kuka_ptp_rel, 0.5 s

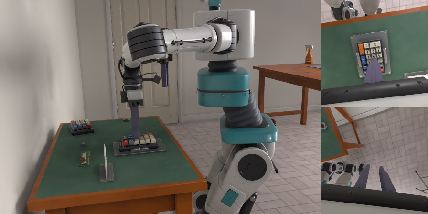R joints 101 91 -99 123 -89 92 -143, 327 -411 912, 0 0 -100, -9 -100 0, 33. L joints 90 57 -105 128 81 -78 -88, 344 217 831, 0 0 -100, -33 94 0, 0. Torso joints 334. Base. Camera 71 1297 1181, 16 -96 -22, -99 -16 -4

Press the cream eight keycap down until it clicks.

R: PTP_REL {A1 0.03, A2 -0.32, A3 0.04, A4 -0.20, A5 0.09, A6 0.12, A7 0.11}
L: PTP_REL {A1 -1.28, A2 -0.24, A3 -0.60, A4 -0.76, A5 -1.36, A6 1.01, A7 -0.18}
L: GRIP(0.3)
